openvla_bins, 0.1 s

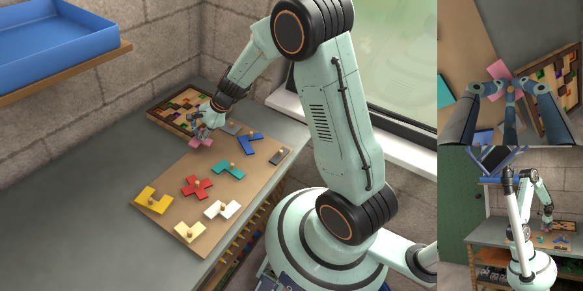R -65 -41 1002, -43 52 74, -3 -82 57, 9, tips 0 -12 146, 9 5 146, -12 7 146. Base. Camera 737, 7 -72 -69

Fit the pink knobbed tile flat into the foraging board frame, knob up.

120 114 139 127 132 128 0 128 128 128 128 128 128 128 128 128 128 128 128
